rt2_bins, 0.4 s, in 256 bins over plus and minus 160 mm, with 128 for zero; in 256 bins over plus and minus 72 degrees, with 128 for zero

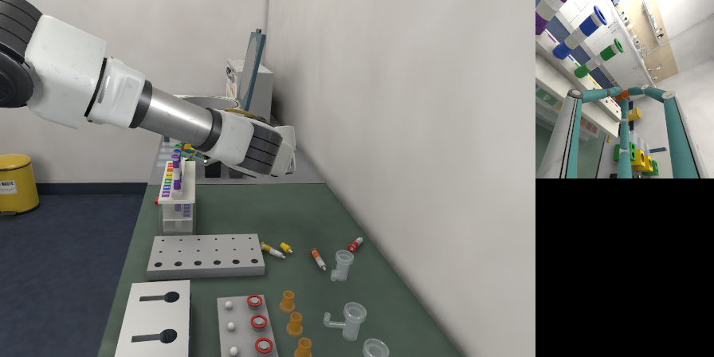R 532 -397 187, 20 96 -20, 87 -8 48, 14, tips 0 -14 198, 10 6 198, -13 7 199. Base. Camera -460 -444 541, 89 -19 -40, -18 -98 8

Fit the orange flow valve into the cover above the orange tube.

0 129 130 121 129 128 128 255 128 128 128 128 128 128 128 128 128 128 128 128
